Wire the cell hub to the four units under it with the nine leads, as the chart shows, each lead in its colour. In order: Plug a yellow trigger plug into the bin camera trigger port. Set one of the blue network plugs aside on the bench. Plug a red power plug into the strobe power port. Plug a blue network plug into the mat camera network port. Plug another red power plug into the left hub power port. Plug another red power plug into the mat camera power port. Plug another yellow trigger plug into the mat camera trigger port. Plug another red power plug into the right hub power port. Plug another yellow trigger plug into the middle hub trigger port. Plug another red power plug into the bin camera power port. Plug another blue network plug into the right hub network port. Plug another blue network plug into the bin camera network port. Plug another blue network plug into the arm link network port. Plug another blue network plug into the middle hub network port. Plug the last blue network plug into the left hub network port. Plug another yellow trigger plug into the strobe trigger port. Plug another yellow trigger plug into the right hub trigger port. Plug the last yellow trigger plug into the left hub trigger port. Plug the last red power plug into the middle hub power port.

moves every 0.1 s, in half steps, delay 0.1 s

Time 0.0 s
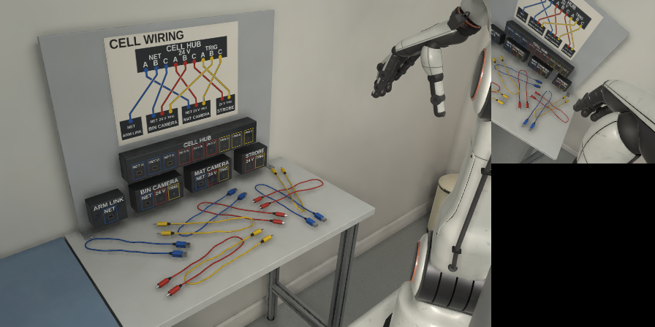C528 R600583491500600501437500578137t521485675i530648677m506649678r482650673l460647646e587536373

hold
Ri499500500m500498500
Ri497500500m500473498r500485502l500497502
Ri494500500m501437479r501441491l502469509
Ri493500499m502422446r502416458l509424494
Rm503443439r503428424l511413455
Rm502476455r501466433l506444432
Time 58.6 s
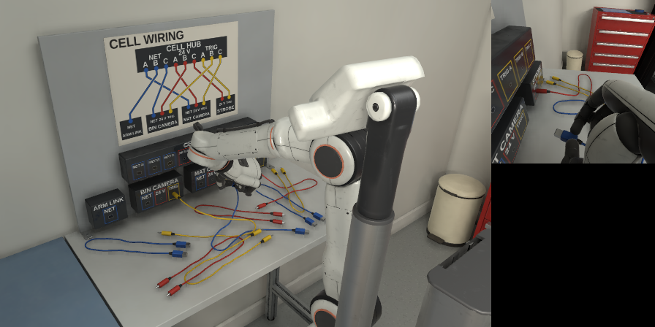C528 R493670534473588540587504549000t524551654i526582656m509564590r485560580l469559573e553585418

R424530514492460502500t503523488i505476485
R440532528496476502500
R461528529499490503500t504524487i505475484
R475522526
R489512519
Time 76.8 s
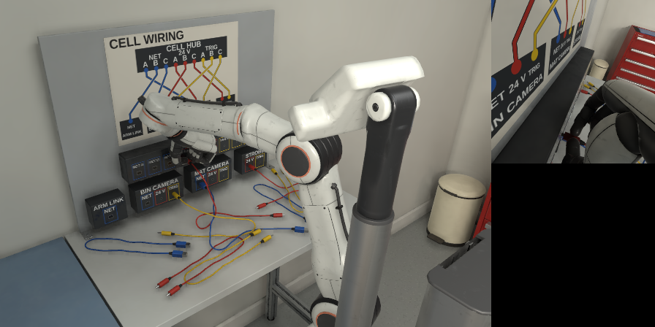C528 R460652535477593528578500563000t523554654i526580656m509565589r485561579l469559572e535590431

R487498514
R487498514
R491498509
hold
R491498509
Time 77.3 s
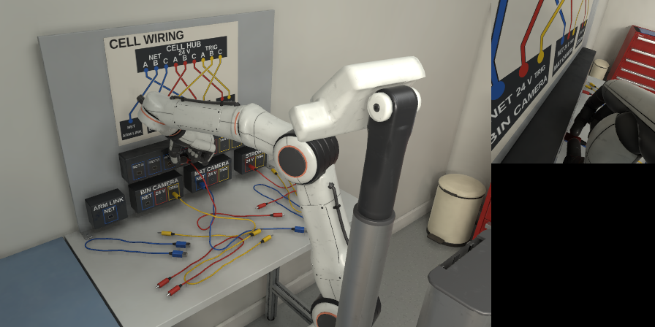C528 R459652537477593529578500563000t522554653i526580656m509565589r485561579l469559572e534590432

hold
hold
hold
hold
R496498505t504514493i503485492
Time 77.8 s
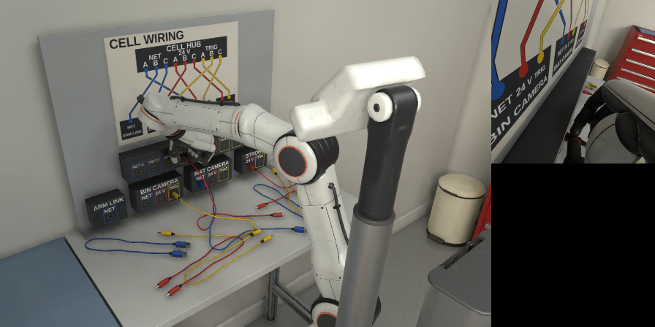C528 R459652537476593529578500563000t522554653i526580656m509565589r485561579l469559572e534590432

R499496503t501504498i501495498
Rt500499500i500501500l500500501
R500492500t500498500l500500501
R504482495t500498500i499502500l501500500
R511470487t500497500i500503500l501500500
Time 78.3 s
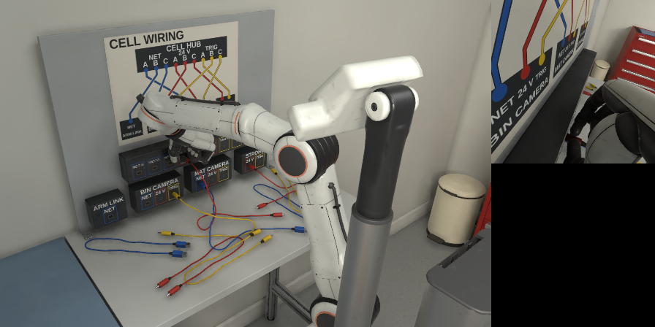C528 R459651537476593529577500564000t522553654i526581657m509565589r485561579l468559572e534590431

R528460472498504501500t500494500i499507499m500499503r500499502l501499502
R548464462498510501500t501494501i499506500m500498509r500498506l501497504
R567492477496528505500t502496501m500497511r501495507l501497508
R576528499492548506500t502498501m500498511r500498508l501499504
R578546512491558505500m499500507l501500503
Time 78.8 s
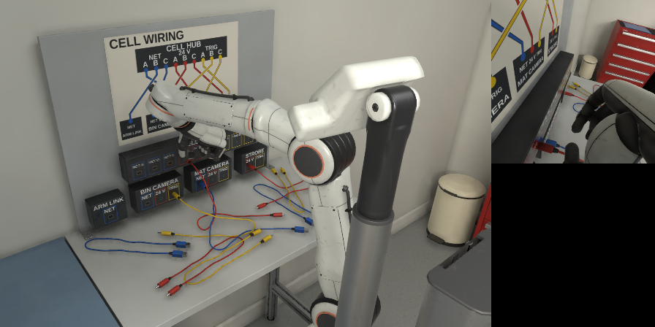C528 R473647531479593531588505547008t523546655i525588657m509561600r486557587l469556579e540588428

R578548516495560503500m499500503r500500506l501500502
R578546534501558502500m500501503r500500503
R577544553505552502500r500500503l500500502
R580544564511550499500r500500502l500500502
R584544563514550497500r500500502l500500503
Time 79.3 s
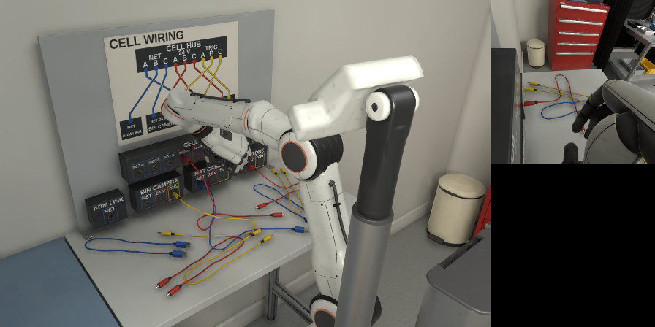C528 R492658541492592539600509502009t524545655i525589657m509562605r486557592l469556581e536590435

R578536534510552497500
R578534503505558497500l501500502
R570528478501560497500
R561524462499560498500
R545522448496562497500
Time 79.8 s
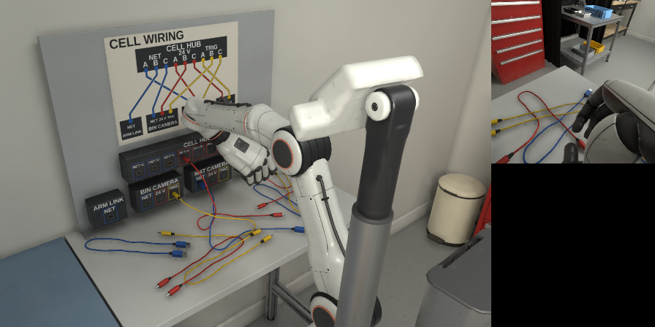C528 R514668544515589542587508452009t524545655i525589657m509562605r486557594l470556584e533595446

R528524436493560495500
R518526430491562496500
R514530432492560497500
R514552439492552497500
R512570449492540497500
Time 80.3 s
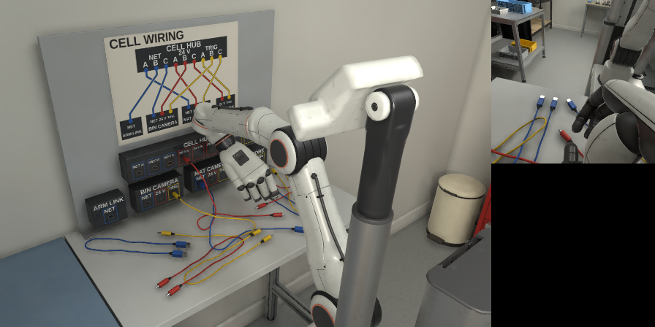C528 R522677525537590521545503411009t524545655i525589657m509562605r486557594l470556584e533599454

R508546471493522499500
R505514488496508502500
hold
R501498497
hold
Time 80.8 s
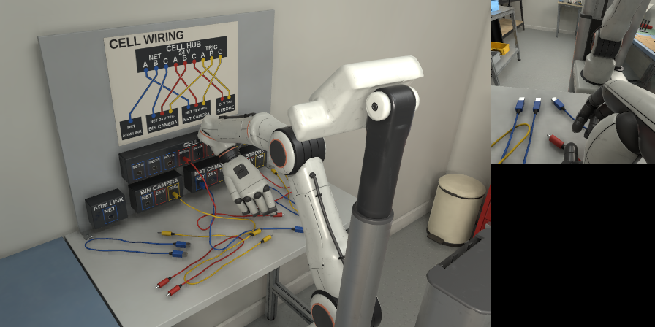C528 R523684521540591515535500406009t524545655i525589657m509562605r486557594l470556584e533600456

hold
R519514506
R535530511
R532534510
R515526503
R506522499
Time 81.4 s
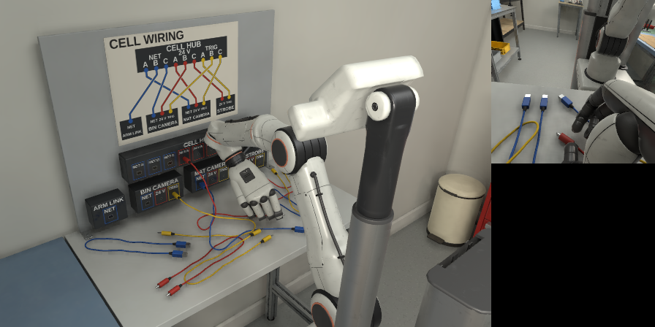C528 R528690523540591515535500406009t524545655i525589657m509562605r486557594l470556584e534601458

R501516497
hold
R501502497
R502502499
hold
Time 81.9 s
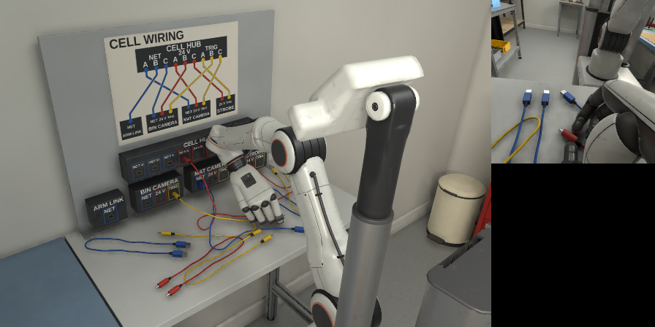C528 R528692523539591515535500407008t525546654i525588656m509562605r486557594l470556584e534601458

Rt499502500i500497500
Rt500504500i501495500
hold
Ri501495500
Rt499502500i500495500
Rt499502500
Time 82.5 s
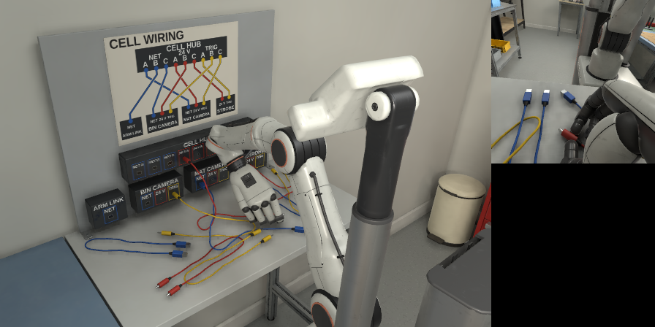C528 R528693524539591515536500407002t525549654i526582656m509562605r486557594l470556584e534601458

Rt499498500i499500500
Rt500502499i501497498m499500499r500500499l500500499
Rt500506498i501494497m500499495r500500496l500500496
Rt501509497i502491496l501500496
Rm500500495r500500496l501501496
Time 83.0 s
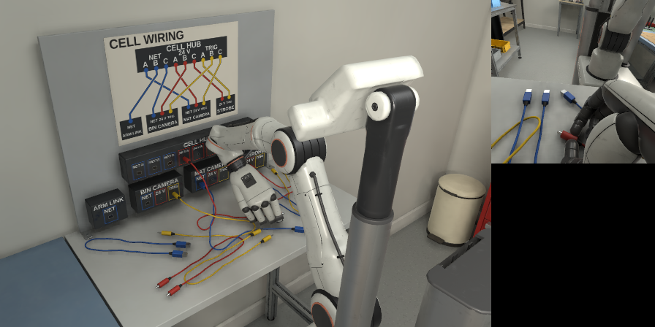C528 R528693523539591515536500407000t525551653i526579655m509561601r486557591l470556581e534602458

R501492497m500500495r500500496l501501496
R501484497i501493497r500500496
R502474499t500505498i500495498m500500496r500501496l500501497
R502466499t500502499i500497499m500500496r500501496l500501497
R502456499m500500496r500501496l500501497
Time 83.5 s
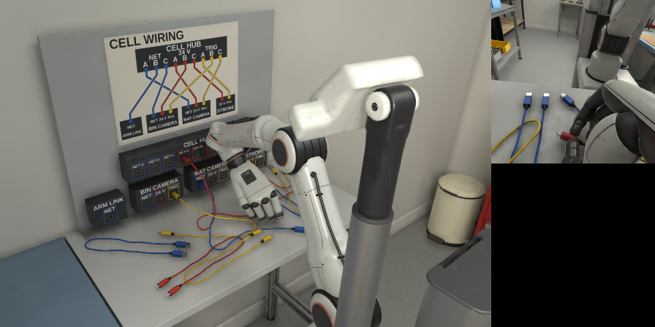C528 R528689523539591515536500407000t524551654i526579656m509562596r486558585l470557577e534601458

R502454499t501503499m500500496r499501496l500501497
R502472499t501505499i501496498m500501497
Rt501506498i501495497r499502498l500501498
Ri501494497m500502498
Rt501503499i501496499r500502498
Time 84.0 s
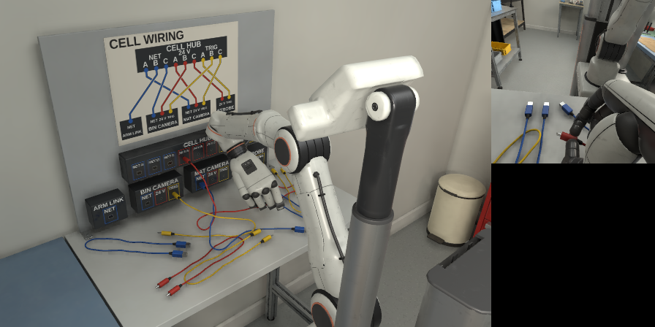C528 R528682523539591515536500407000t524551654i526579656m509563590r486559581l469559573e535599456

R497496499500496500500t501504498i501496498m500501500r500501499
R486482498503476501500t501507497i501493496m500500501r500501500l501500501
R471468497504452503500t501510496i501491495
R464460496505440504500t502511495i502490494
R465462498505440504500t502513494i502488493m500500499r500501499l500500499
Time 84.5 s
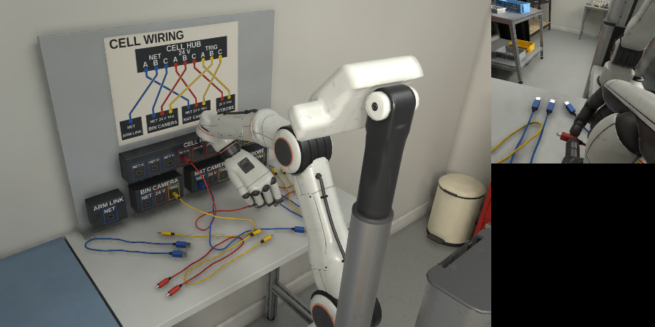C528 R523677524533591525557502418000t524552654i526578656m509564590r486561581l469559573e535597450

R466462500504440503500t503515493i503486492
R467466501504442503500t503517492i503484491
R466478508503442505500t503519490i504482489
R465492516501442506500t504521489i504479487
R463502524501440506500
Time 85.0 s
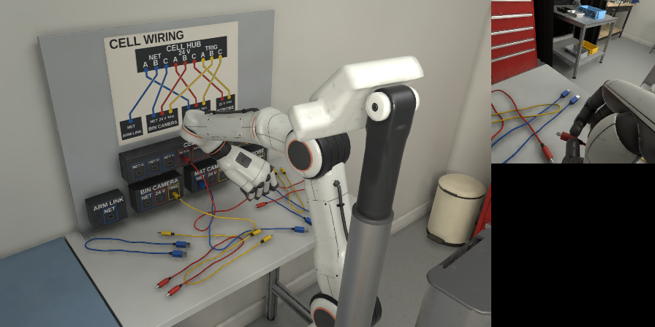C528 R511670527508591541594507467000t524552654i526578656m509564589r486561580l469559572e541589433

R461506525501440506500t504522488i505478487
R462506526500440509500
R462506526500440509500
R463506528500440509500
R463506528500440509500
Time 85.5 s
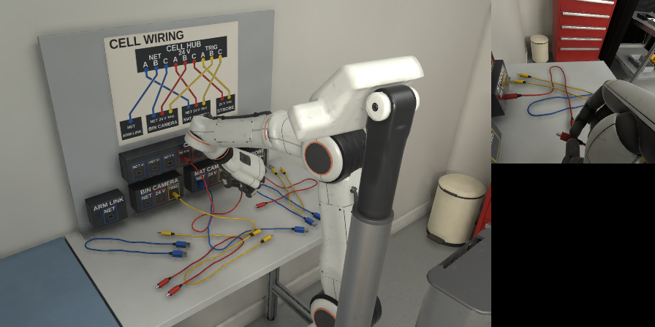C528 R500672533482591538598512517000t524552654i526578657m509564589r486561580l469559572e546586426

R464506530500440509500
R462508531501442506500
R461516538501456506500
R459524543501472506500
R468526539502488504500
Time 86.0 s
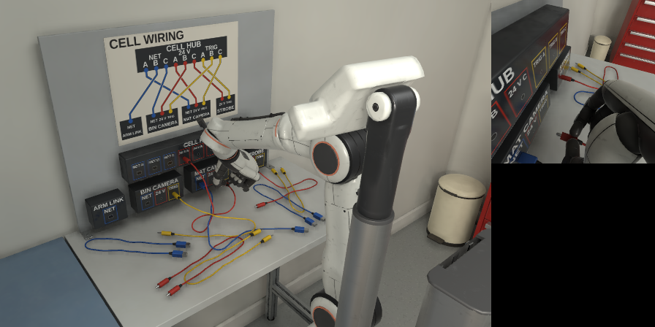C528 R487676542462590523578517561000t524552654i526578657m509564589r486561580l469559572e550586424

R481520528
R492510515
hold
R503498501t504521489i504480488r499500499
Rt503517492i503484491m500501498r499501498l500501499
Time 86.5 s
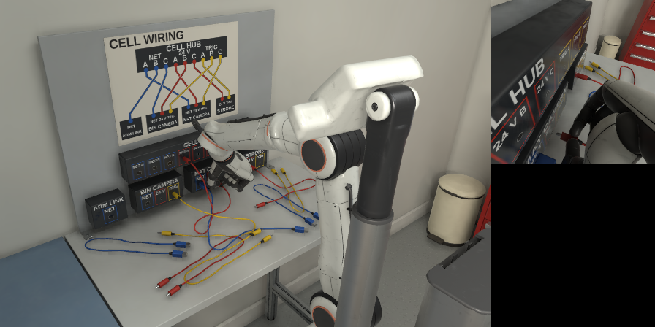C528 R483679547461589523575517563000t524552654i526578657m509564589r486561580l469559572e546587430

Rt503513494i503488493m500501497r499501497l500501498
R500500504t502510495i501490494m500501498r500501499l500501499
R496500509m500500501l501500500
R494498510r500500501l501499501
R495498507
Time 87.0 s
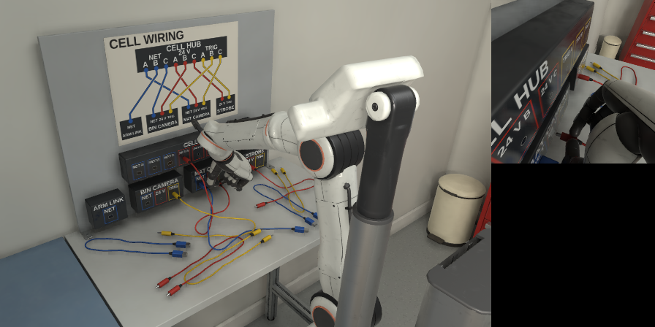C528 R482679549461589523576517563000t524552654i526578657m509565588r486562578l468560571e545588431

R496498509
R494498510
R495498507
Rt503513494i502488493l501500501
Rt504515493i503485492
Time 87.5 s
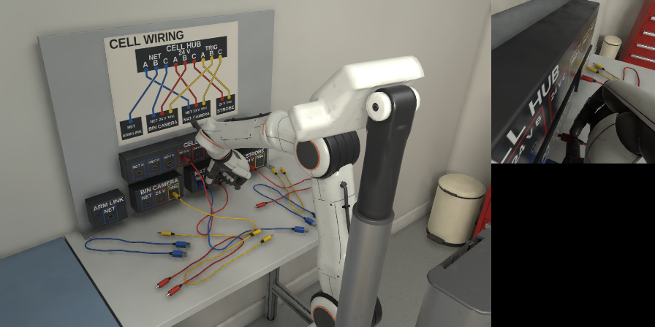C528 R481679550461589523576517563000t523552654i526578657m509565588r486562579l468560571e544588433

Rt504517491i503483490
Rt505521489i504480488
R496498500501508502500t505522488i503478486
R492496497501514502500i499477485
R493498499500510500500t507522488
